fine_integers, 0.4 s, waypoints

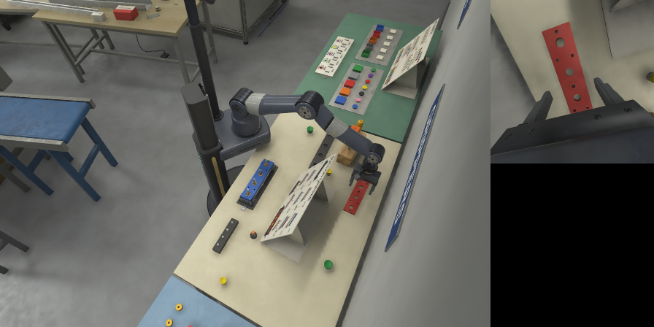R 400 -552 48, -13 -9 -99, -56 83 0, 84. Base. Camera -299 -1101 1356, 17 57 -81, 92 -39 -9
40042,-55190,4843,8758,-28582,662,8373,0,0,0

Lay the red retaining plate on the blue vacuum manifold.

40118,-55101,1517,8883,-28540,651,6973,2,7,4
